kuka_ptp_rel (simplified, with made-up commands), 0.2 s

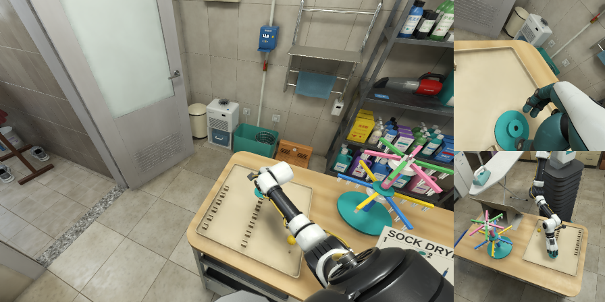R joints 9 28 75 14 -52 23, 478 -478 58, -1 0 -100, 91 -41 -1, 38, tips 15 20 124, 24 73 126, 6 73 126, -10 40 66, -22 39 60. Torso joints 440. Base. Head -30 42. Camera 64 -47 790, 64 -37 -67, -50 -87 0

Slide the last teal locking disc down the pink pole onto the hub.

PTP_REL {A1 0.12, A2 0.02, A3 -0.18, A4 0.06, A5 0.06, A6 -0.09}
GRIP(38.2)
